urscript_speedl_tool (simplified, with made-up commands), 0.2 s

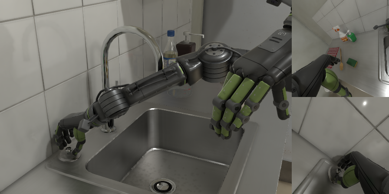R -226 496 811, -23 97 12, -88 -25 39, 28, tips 15 26 124, 21 69 125, 4 70 125, -12 67 122, -28 69 109. L 159 219 440, 0 100 0, 95 0 32, 96, tips 15 12 123, 21 -106 124, 4 -106 125, -13 -107 122, -28 -104 102. Camera 697, 0 38 92, 100 1 0

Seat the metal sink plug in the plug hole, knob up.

right: speedl(in_tool([0.001, -0.006, 0.013, 0.00, 0.00, 0.00]), a=5)
right: rq_move(199)
right: set_thumb([0.001, 0.011, 0.002])
right: set_index([0.000, -0.003, 0.001])
right: set_middle([0.000, 0.006, 0.001])
right: set_ring([0.000, -0.006, 0.000])
right: set_little([0.000, -0.008, 0.000])
left: speedl(in_tool([0.000, 0.000, 0.000, 0.00, 0.00, 0.00]), a=5)
left: rq_move(0)
left: set_thumb([0.000, 0.000, 0.000])
left: set_index([0.000, 0.000, 0.000])
left: set_middle([0.000, 0.000, 0.000])
left: set_ring([0.000, 0.000, 0.000])
left: set_little([0.000, 0.000, 0.000])
